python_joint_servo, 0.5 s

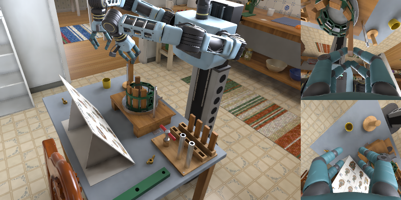R joints 119 48 -104 89 -71 98 76, 503 -249 291, 0 0 -100, -81 59 0, 36, tips 19 -26 131, 19 26 131, -19 26 131, -19 -26 131. L joints 108 3 -97 52 -43 107 -16, 447 -23 299, -48 -14 -87, 31 -95 -1, 6, tips 19 10 130, 19 -12 131, -19 -5 128, -19 5 128. Torso joints 629. Base. Camera 908 786 734, -47 -66 -59, -83 56 4
right.servo_j([2.074, 0.834, -1.811, 1.551, -1.244, 1.709, 1.333])
right.gripper.move(0.036)
right.move_thumb(0.019, -0.026, 0.131)
right.move_index(0.019, 0.026, 0.131)
right.move_middle(-0.019, 0.026, 0.131)
right.move_ring(-0.019, -0.026, 0.131)
left.servo_j([1.889, 0.048, -1.694, 0.915, -0.759, 1.866, -0.288])
left.gripper.move(0.006)
left.move_thumb(0.019, 0.010, 0.130)
left.move_index(0.019, -0.012, 0.131)
left.move_middle(-0.019, -0.005, 0.128)
left.move_ring(-0.019, 0.005, 0.128)
torso.move(0.629)
base.move(0.000, 0.000, 0.000)

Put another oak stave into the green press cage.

right.servo_j([2.075, 0.835, -1.811, 1.553, -1.243, 1.709, 1.334])
right.gripper.move(0.037)
left.servo_j([1.860, 0.043, -1.708, 0.921, -0.775, 1.851, -0.300])
left.gripper.move(0.000)
left.move_thumb(0.019, -0.002, 0.125)
left.move_index(0.019, 0.010, 0.120)
left.move_middle(-0.019, 0.009, 0.120)
left.move_ring(-0.019, -0.008, 0.121)
